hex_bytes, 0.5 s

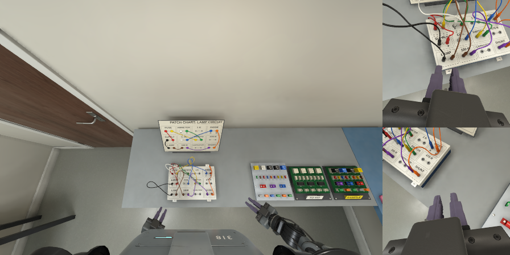R 323 811 -131, -46 76 45, 70 0 71, 17. L -158 816 -175, 25 77 59, 92 0 -39, 17. Base. Head 0 69. Camera 1016, 0 93 36, 100 0 0

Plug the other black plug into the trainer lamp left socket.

800800800800800800D148068B17EC8FF78A6BDC91800800800800800
